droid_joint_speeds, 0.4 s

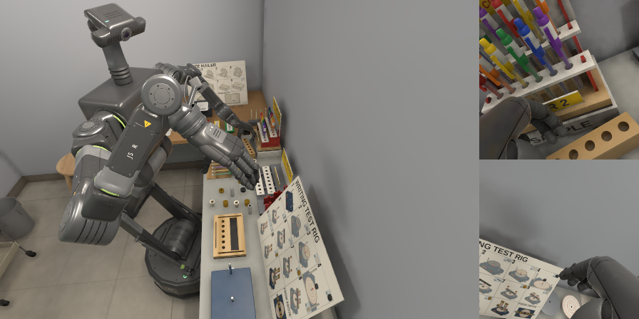R joints 91 55 -44 101 73 -108 36, 458 -314 526, 0 0 -100, 100 0 0, 96, tips 15 -12 123, 21 106 124, 4 106 125, -13 107 122, -28 104 102. L joints -23 69 -15 122 10 -56 92, 323 387 60, 8 -12 -99, -84 -55 0, 42, tips 15 -19 124, 24 -76 125, 6 -76 125, -10 -40 66, -21 -39 60. Torso joints 384. Base. Camera 599 -689 928, -21 71 -67, 97 25 -4

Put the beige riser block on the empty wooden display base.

[0.00, 0.00, 0.00, 0.00, 0.00, 0.00, 0.00, 0.00, 0.000, 0.000, 0.000, 0.000, 0.000, 0.000, 0.000, 0.000, 0.000, 0.000, 0.000, 0.000, 0.000, 0.000, 0.000, 0.06, -0.12, -0.08, -0.10, -0.08, 0.04, -0.05, 0.56, 0.000, 0.000, 0.000, 0.000, 0.000, 0.000, 0.000, 0.000, 0.000, 0.000, 0.000, 0.000, 0.000, 0.000, 0.000, 0.000, 0.000, 0.000, 0.000]
